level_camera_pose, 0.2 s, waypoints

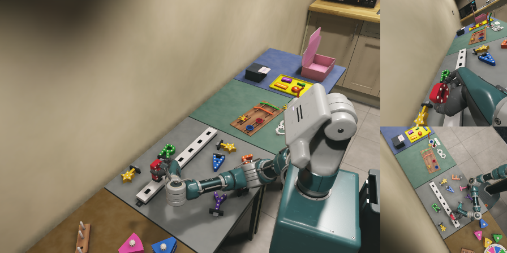R -165 928 856, -73 42 54, 60 2 80, 33, tips 14 13 125, 15 77 125, 6 45 63, -11 43 56, -22 42 51. Base. Camera 1045, -2 64 77, 100 4 0
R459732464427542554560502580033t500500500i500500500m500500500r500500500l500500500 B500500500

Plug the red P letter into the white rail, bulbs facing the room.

R459732464427542554560502580017t501513499i501487498r500499500l501500500
